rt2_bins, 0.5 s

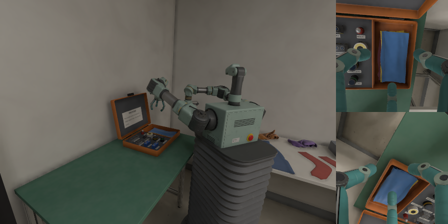R 557 -6 201, 7 2 -100, -63 77 -3, 60, tips 0 -37 147, 33 19 147, -33 19 147. L 648 246 265, 24 12 -96, 94 -27 20, 79, tips 0 48 147, 41 -24 146, -41 -24 147. Base. Camera -607 678 622, 88 -38 -28, -39 -92 4

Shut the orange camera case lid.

0 118 76 135 133 131 116 148 128 128 128 128 128 128 128 128 128 120 158 170 122 107 193 112 128 128 128 128 128 128 128 128 128 128 128 128
